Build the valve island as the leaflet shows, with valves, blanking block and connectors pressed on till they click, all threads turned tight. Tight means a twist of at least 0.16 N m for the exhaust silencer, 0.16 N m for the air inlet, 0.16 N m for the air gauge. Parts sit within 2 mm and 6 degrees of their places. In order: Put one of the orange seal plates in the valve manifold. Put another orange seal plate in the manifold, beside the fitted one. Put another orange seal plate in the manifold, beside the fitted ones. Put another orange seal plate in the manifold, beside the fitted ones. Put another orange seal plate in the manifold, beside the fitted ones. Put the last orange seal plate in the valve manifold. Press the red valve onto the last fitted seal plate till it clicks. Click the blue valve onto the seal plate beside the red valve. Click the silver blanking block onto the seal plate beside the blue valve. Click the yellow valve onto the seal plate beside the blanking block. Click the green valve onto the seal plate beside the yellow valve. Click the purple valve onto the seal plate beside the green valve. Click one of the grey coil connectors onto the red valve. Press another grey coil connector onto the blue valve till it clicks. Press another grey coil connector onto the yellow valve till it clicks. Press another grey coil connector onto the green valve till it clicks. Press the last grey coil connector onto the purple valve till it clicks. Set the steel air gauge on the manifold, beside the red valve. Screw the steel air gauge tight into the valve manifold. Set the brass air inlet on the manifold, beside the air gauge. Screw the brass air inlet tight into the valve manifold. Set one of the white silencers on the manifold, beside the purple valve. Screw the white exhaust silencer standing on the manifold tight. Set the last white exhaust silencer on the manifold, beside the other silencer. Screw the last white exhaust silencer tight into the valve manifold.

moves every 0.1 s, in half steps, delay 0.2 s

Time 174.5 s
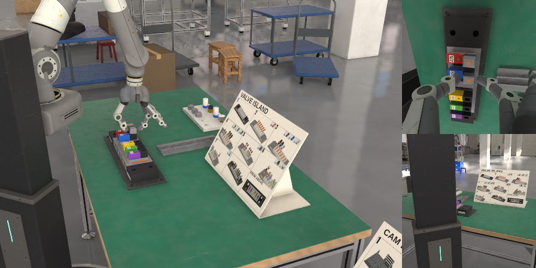C525 R432675644491600496592510537034t500470676i530624657m500527678r470622659e407515624

Rt500516493i500495504m500476488r500499500
Rt500526487i500493506m500461478r500496503
Rt500528486i500492506m500458476r500494505
R500498500503500495500t500529486i500492506m500457476r500495504
R498498498504500491500i500492506r500496503
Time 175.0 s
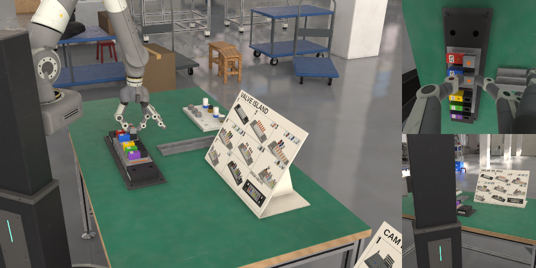C525 R432675644491600496592510537019t500477675i530620660m500520677r470616664e407516624

R498498498504500489500i500492505
R498498498503500487500i500492505m500456475r500497502
R498498498504500491500i500492505
Ri500492505r500498501
Ri500492504
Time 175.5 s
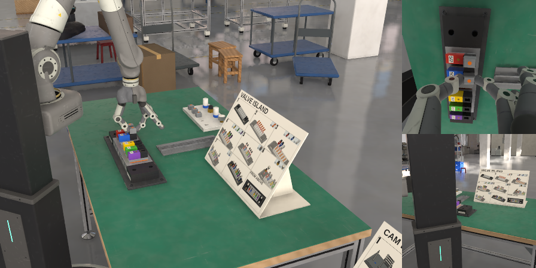C525 R432675643497600499593503537019t500478675i530609668m500520677r470610669e404514623

Ri500492504r500498501
Ri500494503r500496502
R500504500
R500508500i500498501r500496502
R500512502500500498500r500495502
